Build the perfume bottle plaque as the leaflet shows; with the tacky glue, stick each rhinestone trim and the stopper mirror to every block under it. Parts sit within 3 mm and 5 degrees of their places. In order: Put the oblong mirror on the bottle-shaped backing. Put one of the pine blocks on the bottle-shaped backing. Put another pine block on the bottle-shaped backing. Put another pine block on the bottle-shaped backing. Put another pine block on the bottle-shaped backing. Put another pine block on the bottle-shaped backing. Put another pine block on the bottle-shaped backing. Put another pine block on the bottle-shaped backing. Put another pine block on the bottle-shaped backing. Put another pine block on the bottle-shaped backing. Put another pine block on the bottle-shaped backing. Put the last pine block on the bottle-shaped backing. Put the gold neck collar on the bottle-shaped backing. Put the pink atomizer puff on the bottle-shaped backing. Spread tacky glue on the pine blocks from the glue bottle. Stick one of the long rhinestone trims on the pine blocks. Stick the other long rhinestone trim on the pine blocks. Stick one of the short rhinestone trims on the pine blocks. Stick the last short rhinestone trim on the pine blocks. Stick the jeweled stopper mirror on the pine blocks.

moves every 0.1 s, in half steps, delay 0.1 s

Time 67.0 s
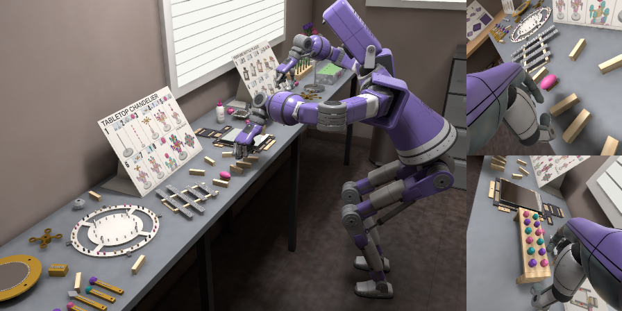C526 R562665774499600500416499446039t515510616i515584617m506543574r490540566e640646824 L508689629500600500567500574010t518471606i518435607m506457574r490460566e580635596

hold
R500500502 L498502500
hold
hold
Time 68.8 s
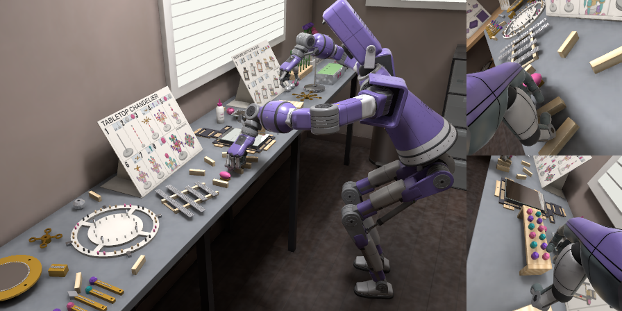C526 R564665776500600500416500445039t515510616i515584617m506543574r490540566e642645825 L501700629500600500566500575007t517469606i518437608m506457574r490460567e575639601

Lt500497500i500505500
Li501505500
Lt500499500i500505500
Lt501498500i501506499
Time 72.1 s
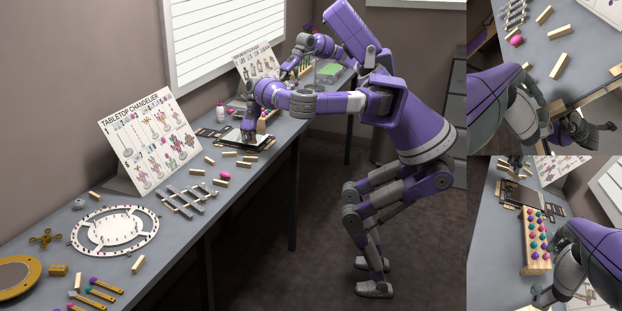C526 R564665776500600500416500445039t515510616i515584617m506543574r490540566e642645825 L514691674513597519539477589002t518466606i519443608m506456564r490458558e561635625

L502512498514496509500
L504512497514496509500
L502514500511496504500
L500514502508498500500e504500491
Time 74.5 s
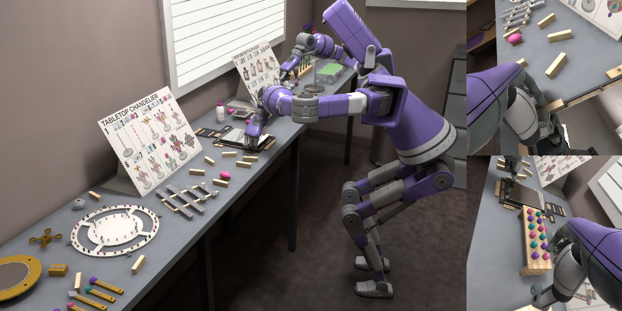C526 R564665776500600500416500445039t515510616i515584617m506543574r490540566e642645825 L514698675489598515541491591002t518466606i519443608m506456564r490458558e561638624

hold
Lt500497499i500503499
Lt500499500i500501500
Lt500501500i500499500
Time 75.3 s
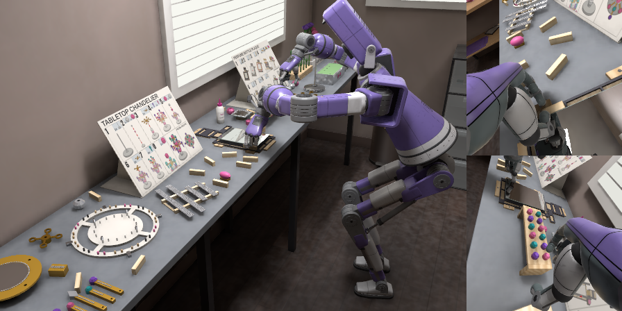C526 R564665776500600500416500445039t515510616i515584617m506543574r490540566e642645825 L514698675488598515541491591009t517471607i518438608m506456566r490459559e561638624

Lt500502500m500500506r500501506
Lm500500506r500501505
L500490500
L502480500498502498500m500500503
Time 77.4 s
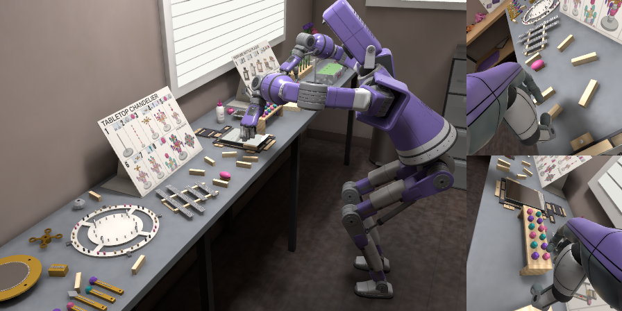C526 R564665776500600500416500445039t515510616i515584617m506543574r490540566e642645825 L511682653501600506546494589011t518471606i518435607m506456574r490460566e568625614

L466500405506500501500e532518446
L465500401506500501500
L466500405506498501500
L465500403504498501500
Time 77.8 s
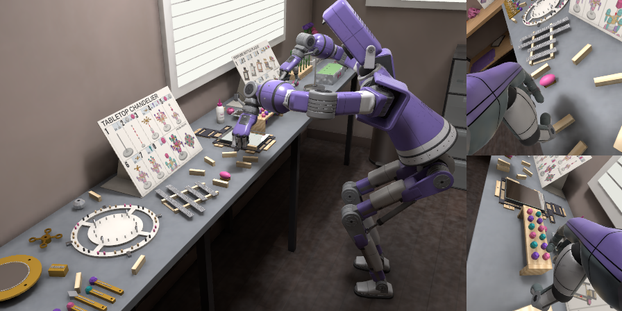C526 R564665776500600500416500445039t515510616i515584617m506543574r490540566e642645825 L502682629501599512545489589011t518471606i518435607m506456574r490460566e575629604

L466502405504500501500
L465510403506500501500e516510480
L468518407506500501500e509512486
L474526424504498501500e505514493
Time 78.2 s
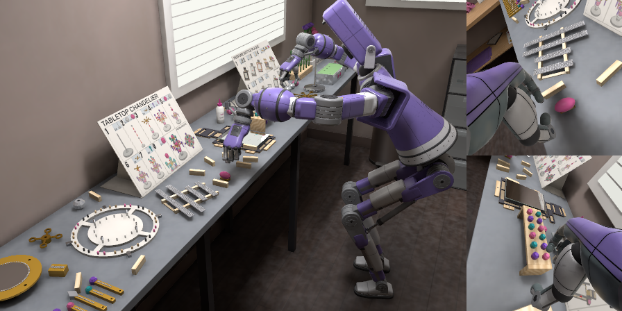C526 R564665775500600500416500445039t515510616i515584617m506543574r490540566e642645825 L495685609502599516545485588011t518471606i518435607m506456574r490460566e578632599

L480532443502498502500e500514498
L487524468
hold
L500500500
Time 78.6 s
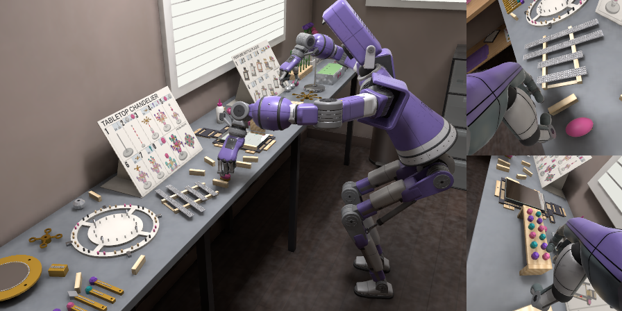C526 R564665776500600500416500445039t515510616i515584617m506543574r490540566e642645825 L493689604501599517545484588011t518471606i518435607m506456574r490460566e578634599

L500500500500500500500
L500500500
hold
hold
hold
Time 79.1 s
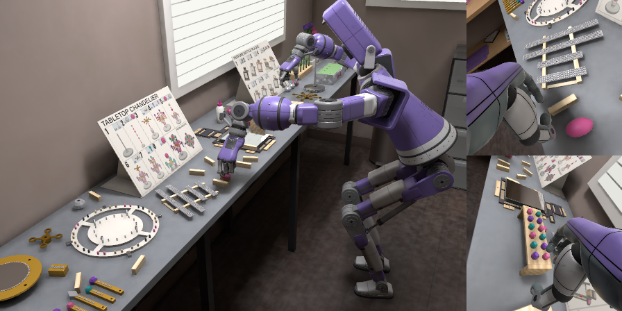C526 R564665776500600500416500445039t515510616i515584617m506543574r490540566e642645825 L493689603501599517545484588011t518471606i518435607m506456574r490460566e578634599

L485518499
L471536498
L469542498
L477538499
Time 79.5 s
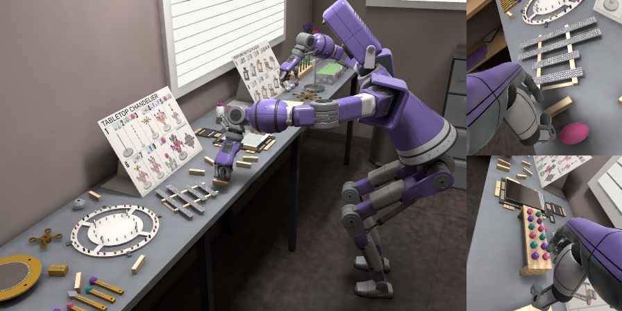C526 R564665776500600500416500445039t515510616i515584617m506543574r490540566e642645825 L488695603502598517545484588011t518471606i518435607m506456574r490460566e574636603

L488530501
L496524503
L500516502
L500506500
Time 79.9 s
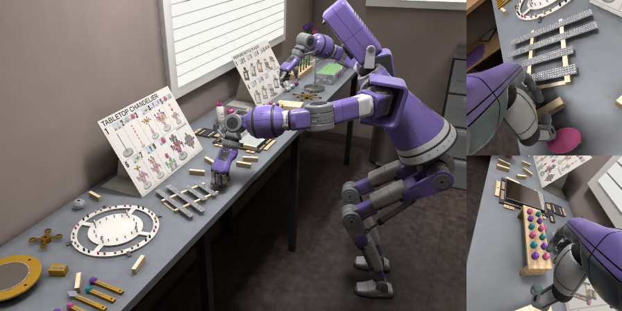C526 R564665776500600500416500445039t515510616i515584617m506543574r490540566e642645825 L487700603501599517545484588011t518471606i518435607m506456574r490460566e572639605

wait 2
Lt500497500i500502500
Lt500495500i500505500
hold
Lt500497500i501505500
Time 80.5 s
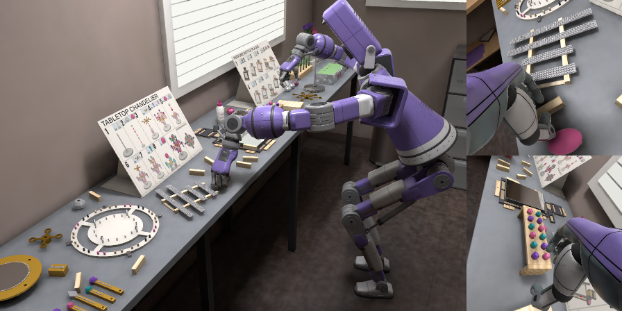C526 R564665776500600500416500445039t515510616i515584617m506543574r490540566e642645825 L487701603501599517545484588006t517468607i518438608m506456574r490460566e572639605

Li501505500
Lt500499500i501505500
Lt500501500i499500500
Lt500499499i500501499m500500499r500500499
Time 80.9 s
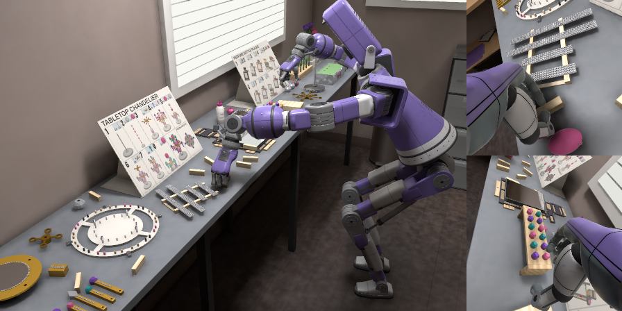C526 R564665776500600500416500445039t515510616i515584617m506543574r490540566e642645825 L487700603501599517545484588002t517467607i519442608m506456574r490460566e572639605

Lt500497498i500503498m500500497r500500497
hold
Lt501497498i501504498m500500497r500500497
Lm500500497r500500497
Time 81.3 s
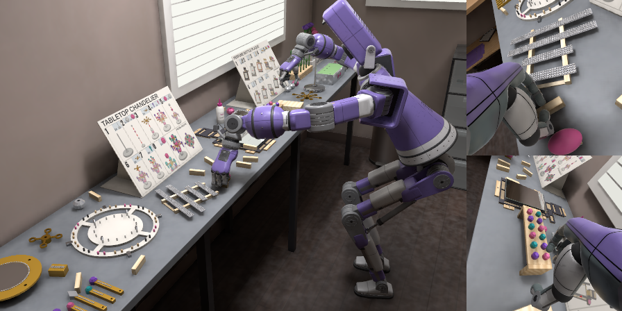C526 R564665776500600500416500445039t515510616i515584617m506543574r490540566e642645825 L487700603501599517545484588002t517466606i518442608m507456571r490460563e572639605

Lt500497499i501504498m500500497
L500498500m500500497r500500497
L500490500m500500497
L500478502
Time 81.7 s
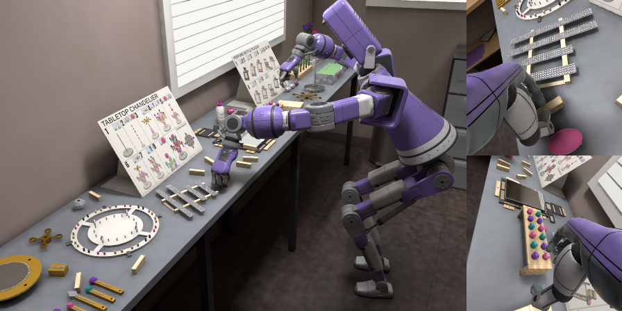C526 R564665776500600500416500445039t515510616i515584617m506543574r490540566e642645825 L487700603501599517545484588002t518466606i519443608m507456567r490460560e572638605

L500456510502500500500m500499498r500499498
L503440522e499468504
L508436549505500497500
L512442577507498494500m500500499r500499499
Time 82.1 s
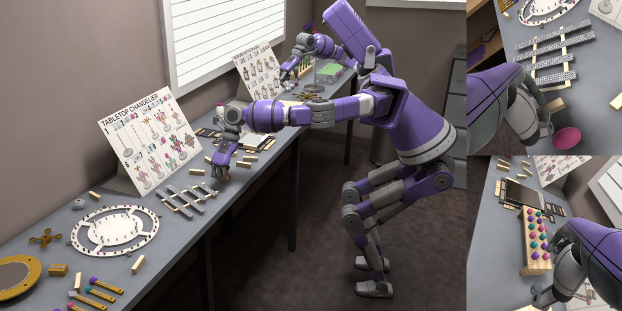C526 R564665775500600500416500445039t515510616i515584617m506543574r490540566e642645825 L488688609502598519544482588002t518466606i519443608m507455565r490459558e572633605

L517466599507498492500
L519488608507498492500
Re500498500 L517500611507498494500e480490533
L517502611507498494500e479490537
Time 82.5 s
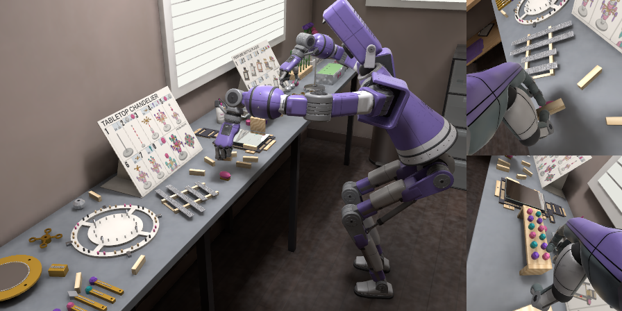C526 R564665775500600500417500445039t515510616i515584617m506543574r490540566e642645825 L492684632505597524542476588002t518466606i519443608m507455564r490458557e569630611

L519500610507498494500e480492539
L519500610509500494500e477494544
R500500500 L517500609509500494500
L519502608507498492500
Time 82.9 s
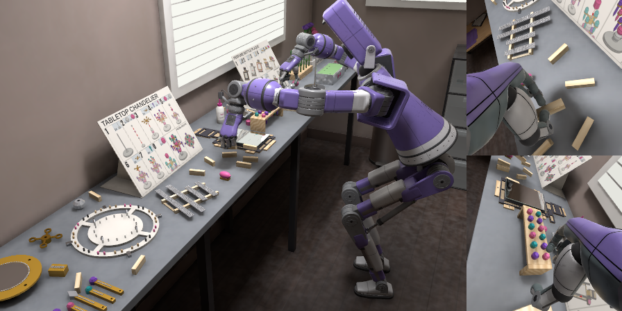C526 R564665776500600500416500445039t515510616i515584617m506543574r490540566e642645825 L495684653508595529540470587002t518466606i519443608m507455564r490458557e564629620

L519506608507498494500
L518516603507498494500e481504555
L514532587507498494500e482512551
L508544560505500497500e489518533
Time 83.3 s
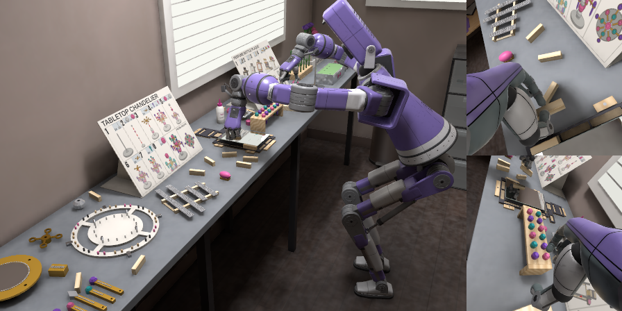C526 R564665775500600500416500445039t515510616i515584617m506543574r490540566e642645825 L499686676512593534538464586002t518466606i519443608m507455564r490458557e559630633

L506532527
L502510510502500500500
hold
hold
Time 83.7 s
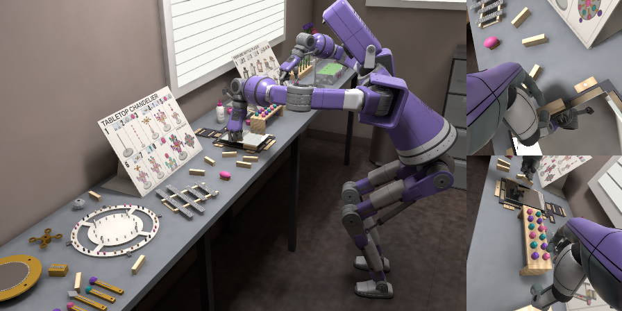C526 R564665775500600500416500445039t515510616i515584617m506543574r490540566e642645825 L500692682513593535537462585002t517466606i519443608m507455564r490458557e558632635

L500504498507498505500
L500508498514496507500
L500510498516494509500
L500510498516494509500
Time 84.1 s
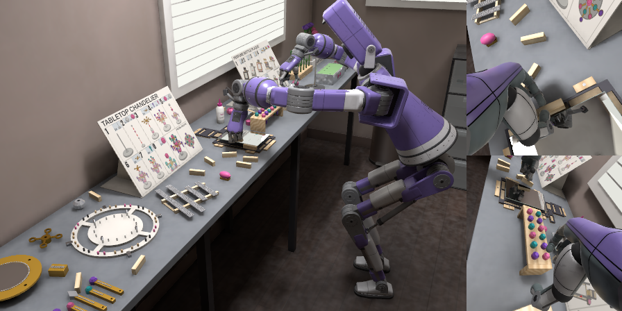C526 R564665775500600500416500445039t515510616i515584617m506543574r490540566e642645825 L500693682509590542537458583002t517466606i519443608m507455564r490458557e560634630

L500514500513496503500
L500516500510498500500
L500514502
L502512502
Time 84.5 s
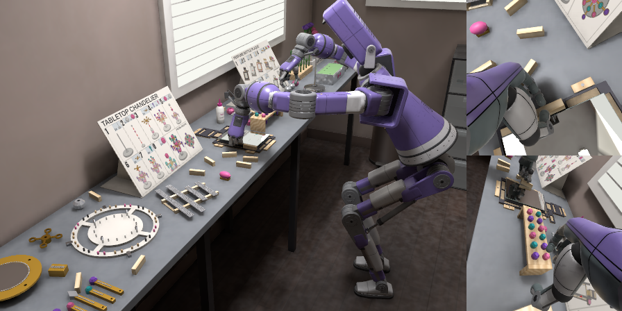C526 R564665776500600500416500445039t515510616i515584617m506543574r490540566e642645825 L500695682505587550536452580002t517466606i519443608m507455564r490458557e560636626

L502510502
L500508500
L498506500
hold
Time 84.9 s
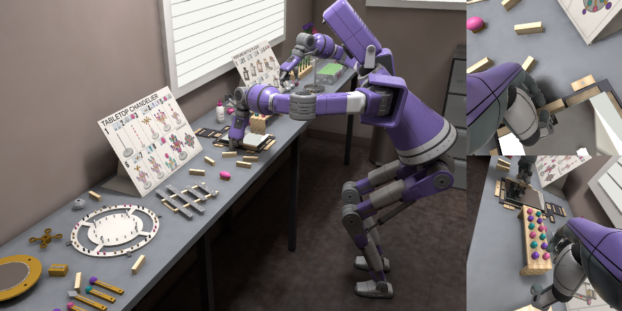C526 R564665776500600500416500445039t515510616i515584617m506543574r490540566e642645825 L500698683506587550536452580002t517466606i519443608m507455564r490458557e560637626

L498500500
L498500500
L498502500500500502500
L500502500503500505500
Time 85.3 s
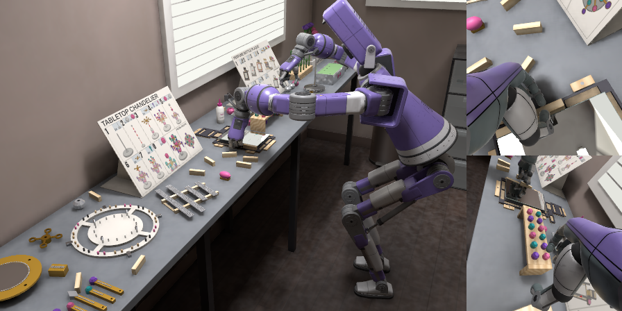C526 R564665776500600500416500445039t515510616i515584617m506543574r490540566e642645825 L500698683505587550536452580002t517466606i519443608m507455564r490458557e560637627

L502502498504500509500
L502502500502500510500
L502502500496500509500t501496498i500504499
L502500500491500508500
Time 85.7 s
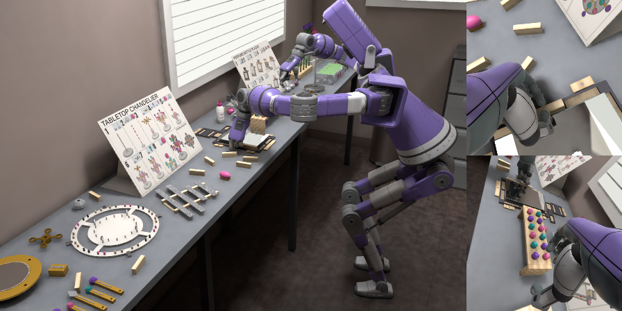C526 R564665775500600500416500445039t515510616i515584617m506543574r490540566e642645825 L500698683499586550539454580002t517466606i519443608m507455564r490458557e561637624

L500500502486500509500
L501500504482500512500
L503500505480500512500e494486520
L503500505482500510500
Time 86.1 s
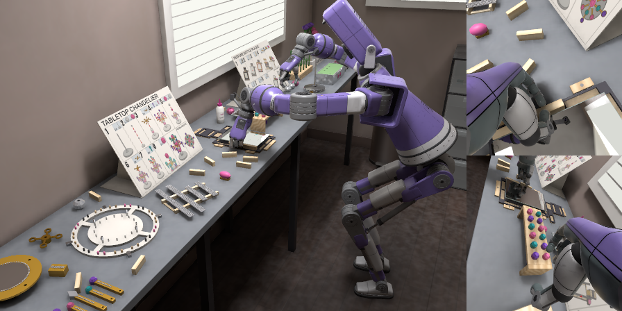C526 R564665776500600500416500445039t515510616i515584617m506543574r490540566e642645825 L500698683492592539542468585002t518466606i518443608m507455564r490458557e560635627

L501500504487500505500
hold
hold
hold
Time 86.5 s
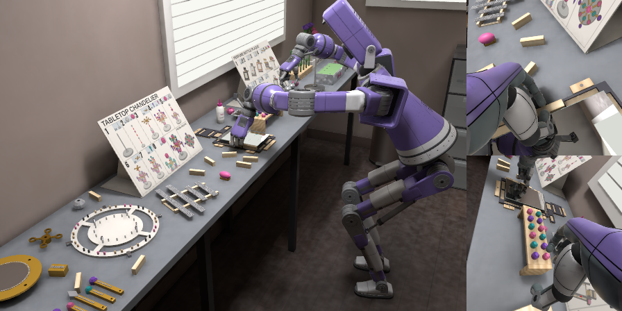C526 R564665775500600500416500445039t515510616i515584617m506543574r490540566e642645825 L500698683490594534543474586002t518466606i518443608m507455564r490458557e560635629

hold
hold
L502502502
hold
hold
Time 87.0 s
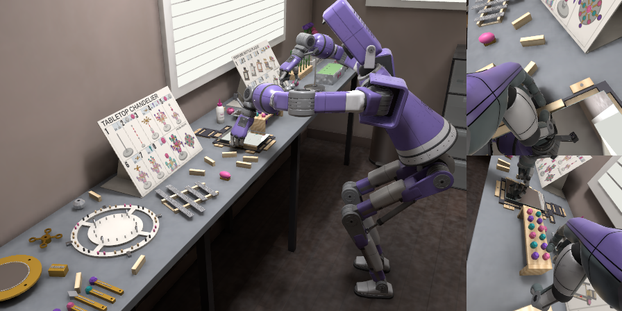C526 R564665775500600500416500445039t515510616i515584617m506543574r490540566e642645825 L500699683490594534543474586002t518466606i518443608m507455564r490458557e560635629

hold
Lt500498499i500502499
Lt500500499i500501500
Lt500501500i500499500
L500500500t500502500i500498500
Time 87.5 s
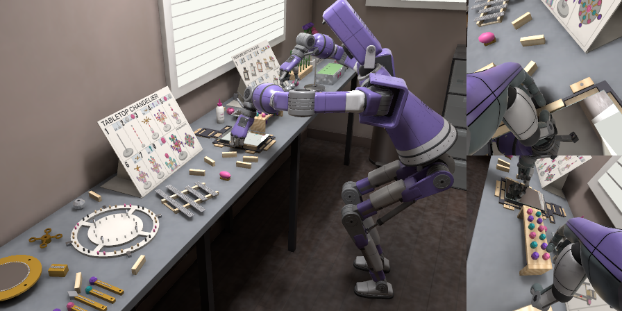C526 R564665776500600500416500445039t515510616i515584617m506543574r490540566e642645825 L500699683490594534543473586003t518467606i518443608m507455564r490458557e560635629

Lt500503500i500497500
Lt500506500i499493500m500501504r500501503
Lt500503500m500500506r500501505
Lm500500506r500502506
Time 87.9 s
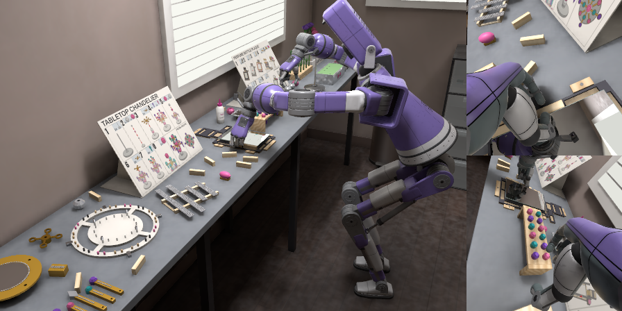C526 R564665776500600500416500445039t515510616i515584617m506543574r490540566e642645825 L500699683490594534543473586010t518472606i518436608m507456568r490459560e560635629

Lm500500506r500501506
hold
L500492500
L502480502
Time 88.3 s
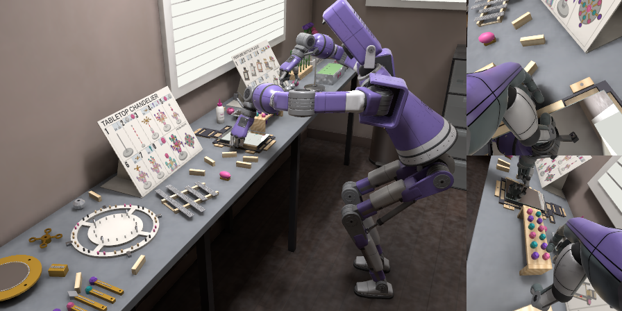C526 R564665776500600500416500445039t515510616i515584617m506543574r490540566e642645825 L500698683490594534543473586011t518471606i517435608m507456573r490460565e560634629

L507472505487500497500
L514472509470504492500
L517476513457506489500m500500501
L519480512454506487500e488474580
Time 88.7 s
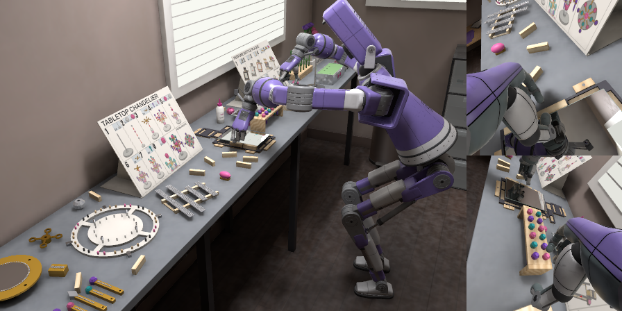C526 R564665776500600500416500445039t515510616i515584617m506543574r490540566e642645825 L503693684496599515544488589011t518471606i517435608m507456574r490460566e558630638

L515486511467504491500
L508492507483502495500
hold
hold
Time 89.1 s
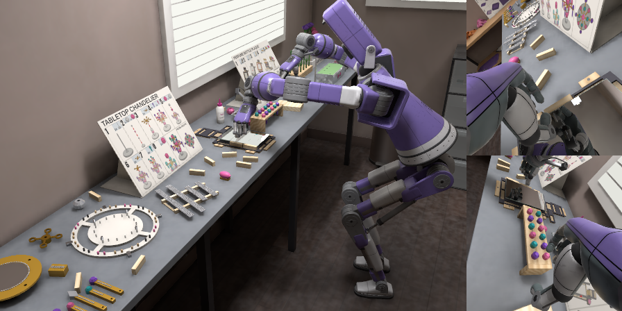C526 R564665775500600500416500445039t515510616i515584617m506543574r490540566e642645825 L505691685500600500545500589011t518471606i517435608m507456574r490460566e557628646

hold
L505488497500518500500
L512474491500536500500
L519466486502548500500
L523464485502556500500
